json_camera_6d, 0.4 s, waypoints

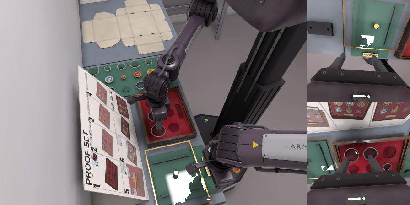R 12 64 885, 1 58 81, -23 -79 57, 60. L 181 232 723, 1 58 81, -23 -79 57, 81. Base. Camera 822, -1 -58 -81
{"right": {"position": [0.012, 0.064, 0.885], "rotation": [-0.973, 0.191, -0.127, -0.229, -0.789, 0.570], "gripper": 0.060}, "left": {"position": [0.181, 0.232, 0.723], "rotation": [-0.974, 0.188, -0.126, -0.227, -0.793, 0.566], "gripper": 0.081}, "base": [0.000, 0.000, 0.000]}

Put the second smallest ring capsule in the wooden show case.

{"right": {"position": [-0.041, -0.055, 0.967], "rotation": [-0.974, 0.190, -0.127, -0.228, -0.790, 0.569], "gripper": 0.049}, "left": {"position": [0.180, 0.231, 0.723], "rotation": [-0.974, 0.188, -0.127, -0.227, -0.792, 0.567], "gripper": 0.081}, "base": [0.000, 0.000, 0.000]}
